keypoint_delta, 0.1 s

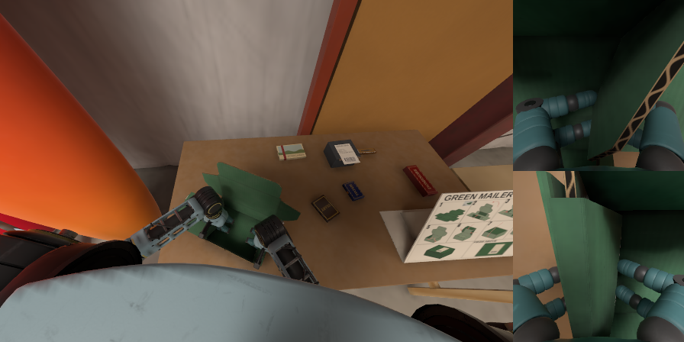R 35 697 116, 0 100 0, -92 0 40, 38, tips 18 -27 111, 19 28 112, -19 29 113, -19 -20 109. L -150 707 199, -2 100 -4, -92 0 39, 0, tips 18 6 107, 19 -8 107, -19 -5 105, -19 10 107. Base. Head 10 57. Camera 701, 0 84 54, 100 0 0

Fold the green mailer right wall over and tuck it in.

R502500499497499502505499499t500501500i500501500m500500500r500505500 L499504500500500499500500499t500496499i500510492m500505496r500499502 B500500500
